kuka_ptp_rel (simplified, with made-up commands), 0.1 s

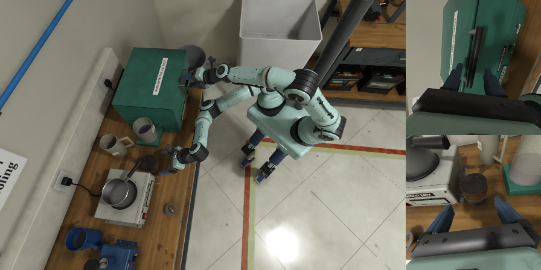R joints 29 95 102 83 10 -101 69, 612 -219 73, 62 -52 -59, -65 -76 0, 94. L joints -63 47 4 85 104 -15 -18, 287 -416 226, 42 -74 -53, -36 40 -84, 50. Torso joints 327. Camera 619 170 993, -24 -37 -90, -77 64 -6

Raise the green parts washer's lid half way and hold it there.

R: PTP_REL {A1 -0.01, A2 0.00, A3 0.00, A4 -0.06, A5 0.01, A6 0.04, A7 -0.01}
L: PTP_REL {A1 0.06, A2 0.03, A3 0.06, A4 -0.05, A5 0.01, A6 -0.02, A7 -0.05}
